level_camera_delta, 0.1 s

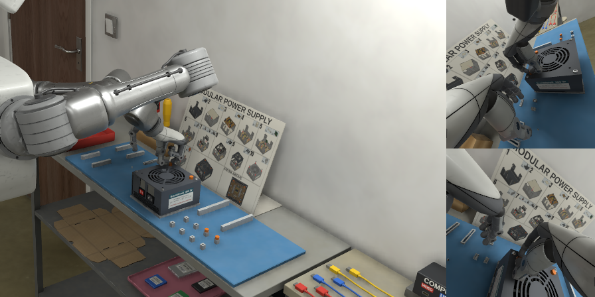R -91 818 1697, 3 100 7, 87 -6 49, 0, tips 18 40 121, 19 61 123, 7 48 68, -11 47 60. L -174 816 1780, 0 100 0, -99 0 15, 62, tips 12 -12 134, 25 -90 135, 6 -90 135, -11 -90 131. Base. Camera 922, 4 41 91, 100 -9 0

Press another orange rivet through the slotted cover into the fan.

R500501500499500500501t502523491i505479487m500500500r500500500 L501500501500500500499t500500500i500500500r500500500 B500500500
